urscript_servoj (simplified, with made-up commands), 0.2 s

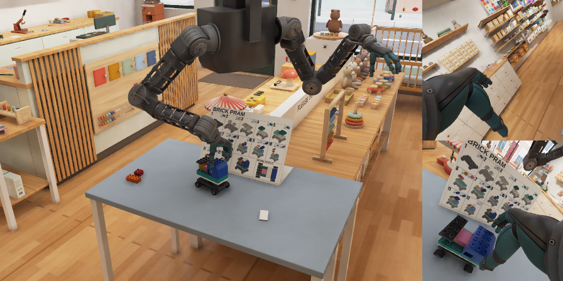R joints -27 42 -2 122 72 -85 -87, 237 -254 147, -2 -1 -100, -29 96 0, 78, tips 15 -2 124, 22 97 125, 6 86 124, -10 40 66. L joints 2 26 36 135 44 -90 -4, 449 437 466, 34 -1 -94, -94 0 -34, 96, tips 15 12 123, 21 -106 124, 4 -106 125, -13 -107 122. Torso joints 524. Base. Camera 1546 -1054 959, -78 45 -42, 51 86 -2
right: servoj([-0.4771, 0.7303, -0.0385, 2.1286, 1.2585, -1.4855, -1.5150])
right: rq_move(47)
right: set_thumb([0.015, -0.002, 0.124])
right: set_index([0.022, 0.097, 0.125])
right: set_middle([0.006, 0.086, 0.124])
right: set_ring([-0.010, 0.040, 0.066])
left: servoj([0.0337, 0.4491, 0.6358, 2.3475, 0.7648, -1.5672, -0.0716])
left: rq_move(0)
left: set_thumb([0.015, 0.012, 0.123])
left: set_index([0.021, -0.106, 0.124])
left: set_middle([0.004, -0.106, 0.125])
left: set_ring([-0.013, -0.107, 0.122])
set_torso([0.524])
set_base([0.000, 0.000, 0.0000])

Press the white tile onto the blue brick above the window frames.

right: rq_move(67)
right: set_thumb([0.015, -0.012, 0.123])
right: set_index([0.016, 0.105, 0.124])
right: set_middle([0.005, 0.045, 0.083])
right: set_ring([-0.010, 0.041, 0.065])
set_base([0.000, 0.000, -0.0002])
